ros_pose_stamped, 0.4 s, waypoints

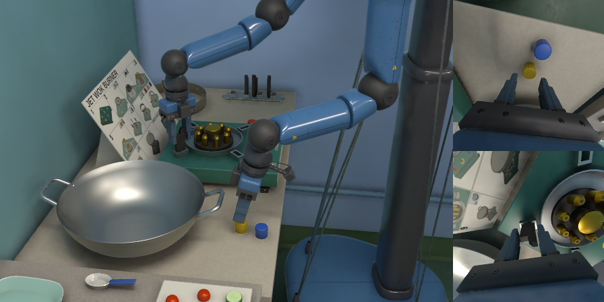R 578 56 121, 0 0 -100, -80 -59 0, 38. L 404 337 59, 24 -4 -97, 15 99 0, 45. Base. Camera 409 1467 866, 2 -87 -49, -100 -1 -2
right_pose: {position: {x: 0.5784, y: 0.0560, z: 0.1209}, orientation: {x: 0.893, y: -0.450, z: 0.001, w: 0.001}}
right_gripper: {position: 0.0377}
left_pose: {position: {x: 0.4044, y: 0.3375, z: 0.0591}, orientation: {x: 0.073, y: 0.990, z: -0.010, w: 0.120}}
left_gripper: {position: 0.0447}
base: {forward: 0.0000, left: 0.0000, turn_left: 0.000}

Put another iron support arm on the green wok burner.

right_pose: {position: {x: 0.5784, y: 0.0560, z: 0.1247}, orientation: {x: 0.894, y: -0.447, z: 0.002, w: -0.002}}
right_gripper: {position: 0.0445}
left_pose: {position: {x: 0.4046, y: 0.3374, z: 0.0592}, orientation: {x: 0.073, y: 0.990, z: -0.010, w: 0.120}}
base: {forward: -0.0001, left: 0.0000, turn_left: 0.000}
